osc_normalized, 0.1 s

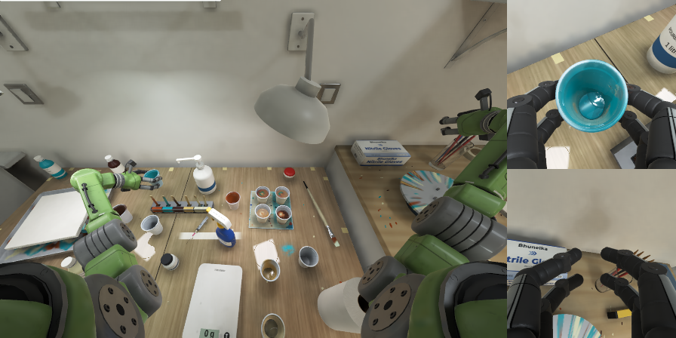R 626 -701 428, 79 -36 -50, -10 -88 47, 22, tips 18 -19 146, 18 19 146, -18 19 146, -18 -19 146. L 627 486 108, 61 -37 -71, -51 -86 1, 47, tips 19 32 146, 18 -31 146, -18 -29 146, -18 30 146. Base. Head 0 48. Camera 113 0 757, 67 0 -74, 0 -100 0

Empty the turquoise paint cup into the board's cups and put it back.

[0.000, 0.000, 0.000, 0.000, 0.000, 0.000, 0.66, 0.000, 0.000, 0.000, 0.000, 0.000, 0.000, 0.000, 0.000, 0.000, 0.000, 0.000, 0.000, 0.001, 0.002, -0.078, 0.000, 0.000, 0.000, 0.49, 0.000, 0.000, 0.000, 0.000, 0.000, 0.000, 0.000, 0.000, 0.000, 0.000, 0.000, 0.000, 0.000, 0.000, 0.000, 0.000, 0.000]
